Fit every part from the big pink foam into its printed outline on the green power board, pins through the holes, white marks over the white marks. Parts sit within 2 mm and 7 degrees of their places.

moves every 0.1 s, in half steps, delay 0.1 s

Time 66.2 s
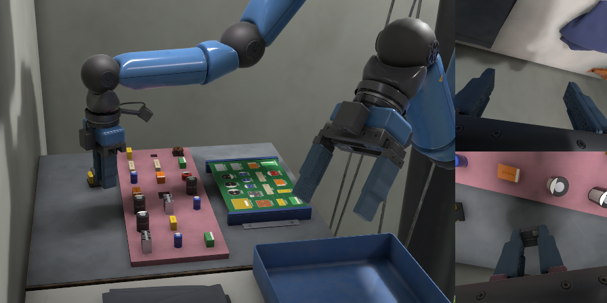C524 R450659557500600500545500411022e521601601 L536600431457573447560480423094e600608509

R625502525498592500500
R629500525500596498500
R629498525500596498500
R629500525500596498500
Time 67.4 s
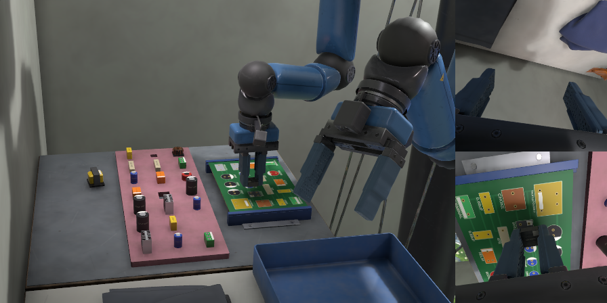C524 R521664572499600500403500477022e569617635 L536599431457573447560480423094e600608509

hold
R500500500
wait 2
R500500502
R500502502500498498500
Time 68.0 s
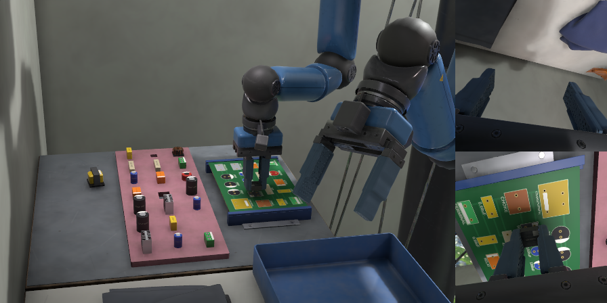C524 R521665571499600500402499479022e569617635 L536599431457573447560480423094e600608509

R500506502
R500510500
R502512500
R502510500
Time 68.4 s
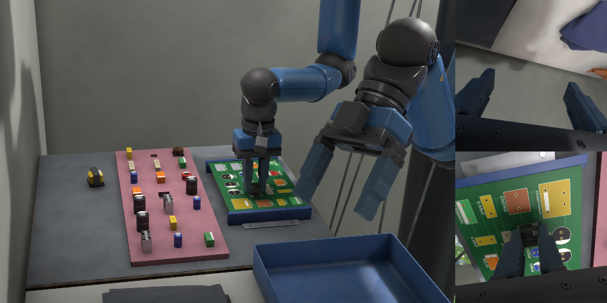C524 R521667572500600500402500478022e569617635 L536599431457573447560480423094e600608509

R500510500
R500510500
R500498500
hold
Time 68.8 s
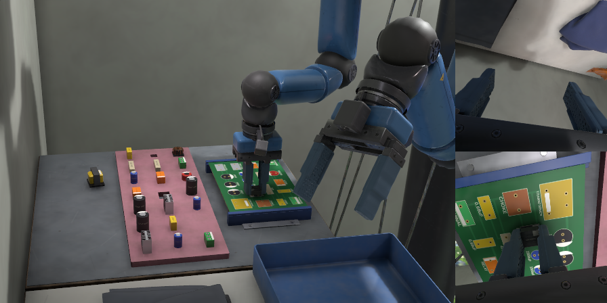C524 R521669572500600500402500478022e569617635 L536599431457573447560480423094e600609509

hold
hold
hold
hold
